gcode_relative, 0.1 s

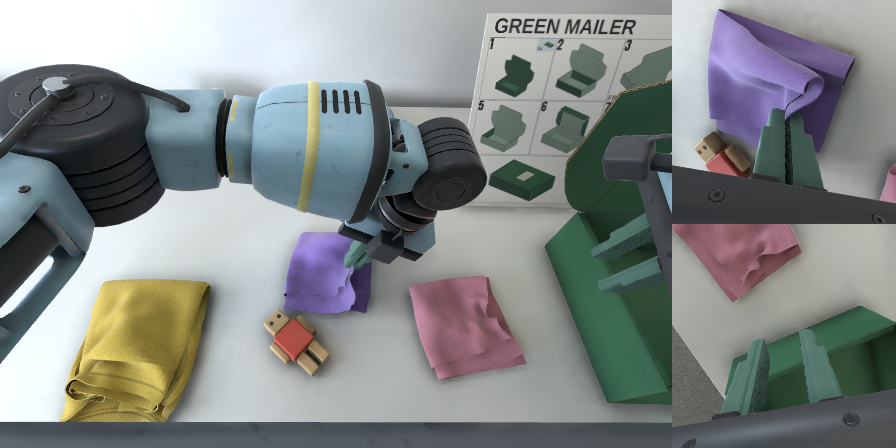R 361 -282 959, 14 1 -99, 98 -17 14, 26. L 442 -27 830, -1 38 -92, -14 -91 -38, 2. Base. Head 0 54. Camera 201 0 1258, 58 0 -81, 0 -100 0

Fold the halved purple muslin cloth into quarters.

T2 G91 G1 X0.0 Y-1.1 Z-2.1 A0.2 B0.0 C0.0 S0.2
